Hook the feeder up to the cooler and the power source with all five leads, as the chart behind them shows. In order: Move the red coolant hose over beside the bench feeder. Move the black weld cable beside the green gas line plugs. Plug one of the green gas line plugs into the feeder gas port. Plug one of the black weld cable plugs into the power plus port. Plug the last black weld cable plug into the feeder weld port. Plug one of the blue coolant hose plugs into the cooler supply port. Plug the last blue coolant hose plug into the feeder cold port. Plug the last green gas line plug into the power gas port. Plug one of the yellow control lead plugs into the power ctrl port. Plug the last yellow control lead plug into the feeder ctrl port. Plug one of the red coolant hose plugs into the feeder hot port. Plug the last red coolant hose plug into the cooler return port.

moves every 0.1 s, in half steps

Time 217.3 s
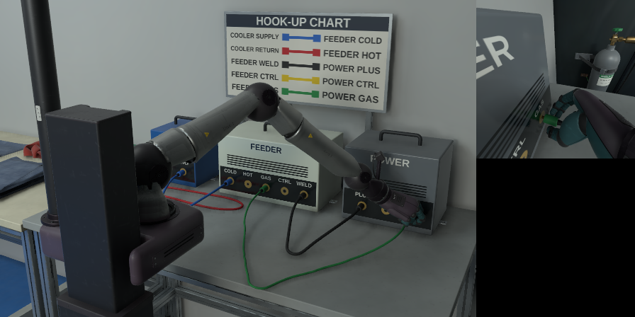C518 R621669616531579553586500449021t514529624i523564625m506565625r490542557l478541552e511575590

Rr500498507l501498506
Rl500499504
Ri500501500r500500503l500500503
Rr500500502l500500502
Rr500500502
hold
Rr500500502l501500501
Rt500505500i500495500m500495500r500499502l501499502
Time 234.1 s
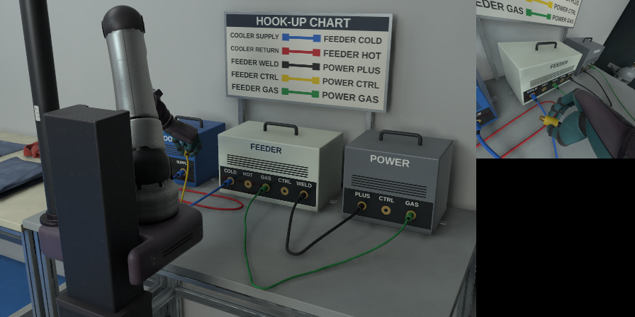C518 R459632669501592538600500498013t515532624i524558626m507560625r490543556l478542551e431527582

R640492439498536500500
R640492439500536500500
R640494439500536498500e530494497
R638494439500536498500e528498499
R638496439500534498500e530500505
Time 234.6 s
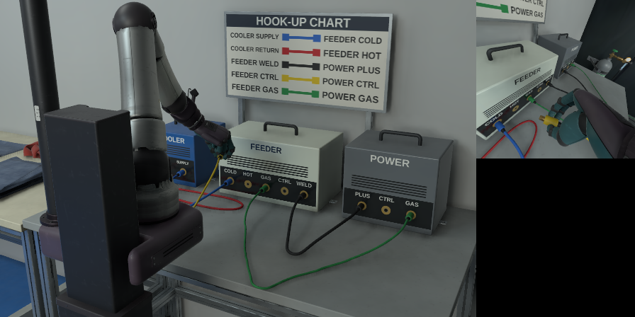C518 R486631658510593536597500474013t515532624i524558626m507560625r490543556l478542551e438525581

R638498439500534500500t503518495m499491496e534502507
R640502437500532500500e536504511
R638508435500530500500e539508517
R636514434500526500500e543512521
R636518432500524500500e545514523
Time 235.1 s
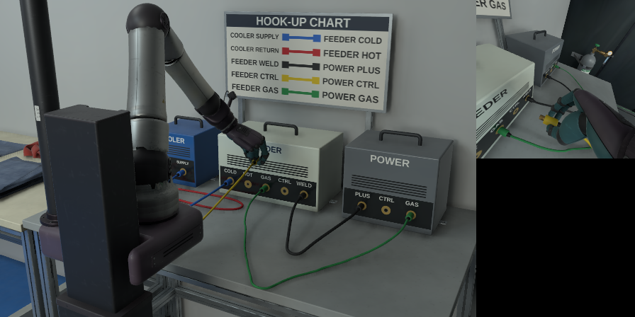C518 R513633646517593534589500455013t516531625i524559626m506560625r490543556l478542551e445526583

R634522432500524500500
R634526430500522500500
R632528430500520500500
R634530430500520498500
R634530430500520498500t502519493i498490496e565534530
